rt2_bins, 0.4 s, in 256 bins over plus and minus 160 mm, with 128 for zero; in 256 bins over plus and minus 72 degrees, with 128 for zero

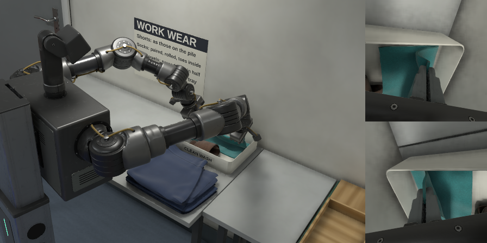R 772 -187 822, 46 24 -86, -85 -18 -50, 3. L 723 22 831, 51 -4 -86, 85 18 50, 3. Base. Camera -449 -1092 1847, 58 61 -54, 74 -67 5

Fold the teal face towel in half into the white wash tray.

0 125 126 125 128 128 128 255 122 125 123 129 127 128 255 128 128 128
